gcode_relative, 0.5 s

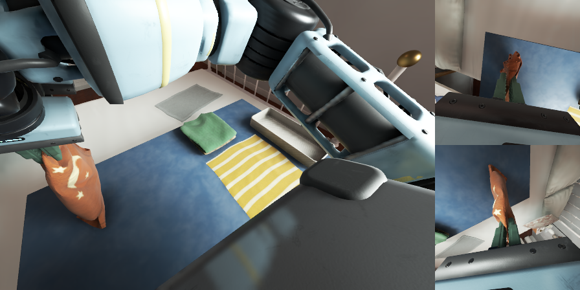R 482 125 1037, 43 31 -85, -7 95 32, 6. L 586 134 1034, 2 32 -95, 9 -94 -32, 8. Base. Head -31 49. Camera 205 -41 1231, 56 -34 -75, -52 -85 0

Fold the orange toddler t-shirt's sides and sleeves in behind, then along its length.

T1 G91 G1 X4.0 Y-45.4 Z-45.8 A-2.5 B-0.2 C0.0 S4.1
T2 G91 G1 X4.2 Y-45.0 Z-45.8 A-2.5 B-0.2 C0.1 S6.3
